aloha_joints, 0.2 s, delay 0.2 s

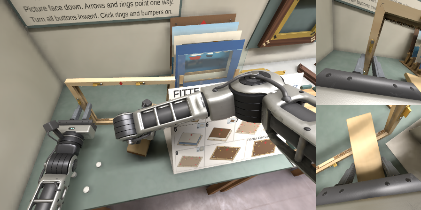R joints 74 -7 -112 87 -133 81 116, 395 87 38, 46 -7 -88, -15 -99 -1, 71. L joints -26 4 9 115 -3 1 11, 428 305 124, 99 11 1, 11 -99 0, 21. Torso joints 484. Base. Head 5 50. Camera 116 6 533, 64 6 -77, 9 -100 0
[-0.462, 0.074, 0.161, 2.013, -0.056, 0.018, 0.195, 0.19, 1.284, -0.126, -1.960, 1.521, -2.322, 1.407, 2.031, 0.65, 0.484, 0.000, 0.000, 0.000, 0.087, 0.871]

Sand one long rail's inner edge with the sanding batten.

[-0.462, 0.074, 0.159, 2.010, -0.055, 0.018, 0.196, 0.00, 1.302, -0.219, -1.989, 1.440, -2.307, 1.183, 1.633, 0.56, 0.483, 0.000, 0.000, 0.000, 0.087, 0.871]
